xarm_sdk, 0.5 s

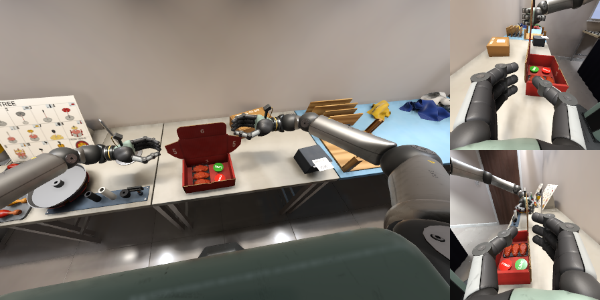R 566 -125 238, -2 100 0, 100 2 0, 24, tips 0 -22 145, 23 20 147, 0 20 147, -23 20 146. L 563 219 165, 9 -98 -18, -100 -9 -2, 24, tips 0 22 145, 23 -20 147, 0 -20 147, -23 -20 147. Base. Head -9 52. Camera 130 -11 667, 61 -9 -79, -15 -99 0
right.set_servo_cartesian([565.7, -124.9, 237.8, -63.6, -89.8, -25.3])
right.set_gripper_position(164)
right.move_thumb(0.0, -21.8, 144.8)
right.move_index(23.0, 20.1, 146.8)
right.move_middle(0.0, 20.3, 146.6)
right.move_ring(-23.0, 20.3, 146.5)
left.set_servo_cartesian([563.5, 219.2, 165.4, -174.6, -79.4, -90.1])
left.set_gripper_position(161)
left.move_thumb(0.0, 21.7, 145.0)
left.move_index(23.0, -19.8, 146.6)
left.move_middle(0.0, -20.0, 146.9)
left.move_ring(-23.0, -19.9, 146.5)
base.move(0.0, 0.0, 0.0)
head.move(-8.6, 51.6)

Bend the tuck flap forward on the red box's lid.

right.set_servo_cartesian([567.2, -73.2, 238.6, -78.9, -89.2, -10.0])
right.set_gripper_position(97)
right.move_thumb(0.0, -16.4, 144.5)
right.move_index(23.0, 13.8, 146.6)
right.move_middle(0.0, 14.1, 146.5)
right.move_ring(-23.0, 15.5, 146.3)
left.set_servo_cartesian([564.4, 171.2, 168.3, -174.6, -79.4, -90.0])
left.set_gripper_position(94)
left.move_thumb(0.0, 16.0, 144.7)
left.move_index(23.0, -14.3, 146.5)
left.move_middle(0.0, -13.3, 146.7)
left.move_ring(-23.0, -14.4, 146.4)
base.move(0.1, 0.1, 0.0)
head.move(-8.5, 51.7)
